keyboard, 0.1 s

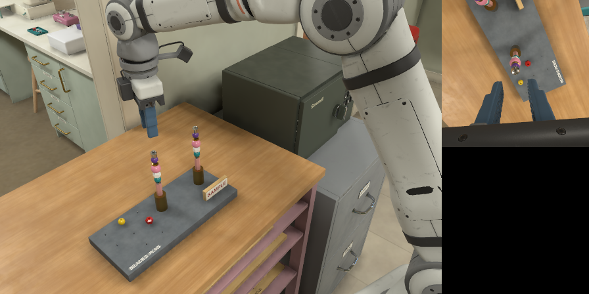R -154 428 652, 0 100 0, 43 0 -90, 30. Camera 688, -1 60 80, 100 2 0

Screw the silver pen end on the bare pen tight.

> r3
